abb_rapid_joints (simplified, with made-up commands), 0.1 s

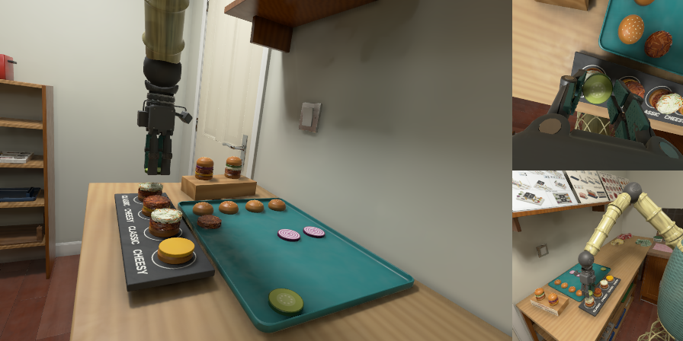R joints 134 0 49 110 -47 -47 79, 580 156 122, 0 0 -100, -6 -100 0, 48. Torso joints 672. Base. Camera 415 -539 285, 54 81 -21, 84 -53 14
MoveAbsJ [134.3,-0.4,48.5,109.9,-47.5,-46.7,78.5], v10, fine, tool0;
g_MoveTo 47.7;
Set_torso [671.8];
Set_base [0.0,0.0,0.0];

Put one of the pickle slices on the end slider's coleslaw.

MoveAbsJ [134.3,-1.2,48.9,110.5,-47.3,-45.9,79.6], v150, fine, tool0;
g_MoveTo 46.9;
Set_base [0.1,0.0,0.0];
